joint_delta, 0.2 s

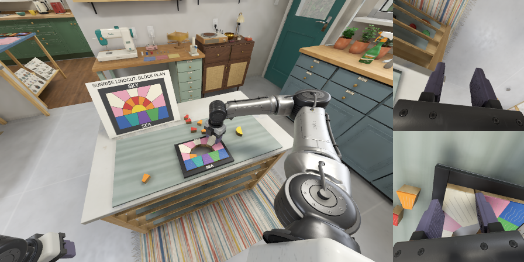R joints 80 94 -92 120 84 -79 -49, 342 -495 792, 0 0 -100, -97 26 0, 51. L joints 83 34 -86 102 84 -91 47, 520 132 821, 0 1 -100, 35 94 1, 42. Torso joints 253. Base. Head -60 47. Camera 200 -68 1322, 34 -59 -74, -87 -50 0

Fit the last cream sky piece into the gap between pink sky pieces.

R500500500501495500502515 L500499500500500500500500 B500500500 E501500
